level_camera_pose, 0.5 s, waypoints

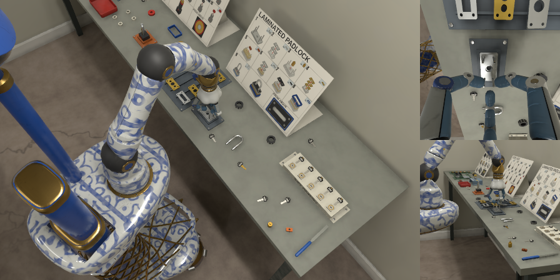R -5 1227 823, 1 100 0, 99 -1 11, 21, tips 0 -19 133, 16 8 133, -16 9 133. Base. Camera 1285, 0 87 49, 100 0 0
R499807456501600500599499511021t500500500i500500500m500500500 B500500500

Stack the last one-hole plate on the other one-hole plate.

R498808486510598486599492514046t500488500i511507500m489506500
